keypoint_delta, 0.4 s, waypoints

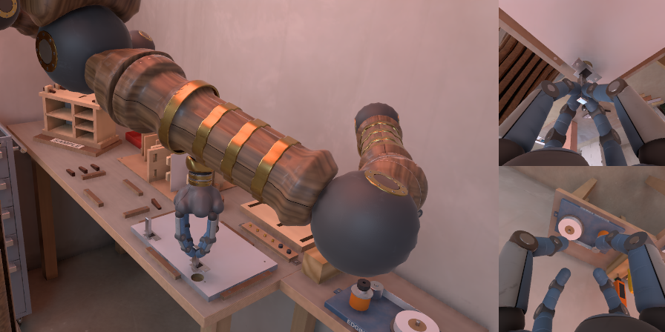R 345 530 842, 30 95 9, -33 1 94, 65, tips 0 -43 179, 43 0 179, 0 43 179, -43 0 179. L -68 714 1025, 1 98 -18, 74 11 67, 5, tips 0 13 177, 14 -1 178, 0 -12 178, -15 0 178. Base. Camera 822, 4 41 91, 99 -10 0

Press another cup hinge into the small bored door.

R500500500501500496498500504t500500500i500500500m500500500r500500500 L503507498496498492503499500t500462467i446501442m501554441r554499444 B500500500
